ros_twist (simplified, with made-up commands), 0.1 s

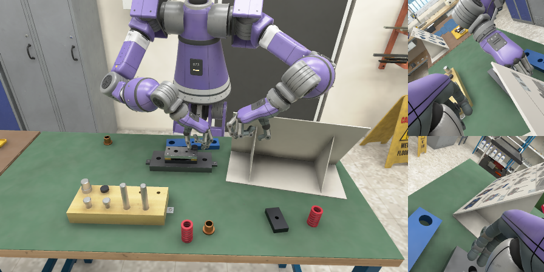R 346 69 74, 1 0 -100, -17 99 0, 32, tips 5 20 124, 24 67 125, 6 68 125, -10 40 66. L 460 239 198, 0 0 -100, -9 100 0, 35, tips 15 -13 110, 15 -81 111, 7 -44 75, -10 -41 66. Base. Camera 1127 222 632, -83 -14 -55, -18 98 3

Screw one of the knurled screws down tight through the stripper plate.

right_twist: {linear: {x: 0.003, y: -0.137, z: -0.002}, angular: {x: 0.00, y: 0.00, z: 0.00}}
right_gripper: {position: 0.026}
right_thumb: {thumb_x: 0.026, thumb_y: 0.008, thumb_z: -0.005}
right_index: {index_x: 0.000, index_y: 0.000, index_z: 0.000}
right_middle: {middle_x: 0.000, middle_y: 0.000, middle_z: 0.000}
right_ring: {ring_x: 0.000, ring_y: 0.000, ring_z: 0.000}
left_twist: {linear: {x: 0.000, y: 0.000, z: 0.000}, angular: {x: 0.00, y: 0.00, z: 0.00}}
left_gripper: {position: 0.035}
left_thumb: {thumb_x: 0.000, thumb_y: 0.000, thumb_z: 0.000}
left_index: {index_x: 0.000, index_y: 0.000, index_z: 0.000}
left_middle: {middle_x: 0.000, middle_y: 0.000, middle_z: 0.000}
left_ring: {ring_x: 0.000, ring_y: 0.000, ring_z: 0.000}
cmd_vel: {linear: {x: 0.000, y: 0.000}, angular: {z: 0.00}}
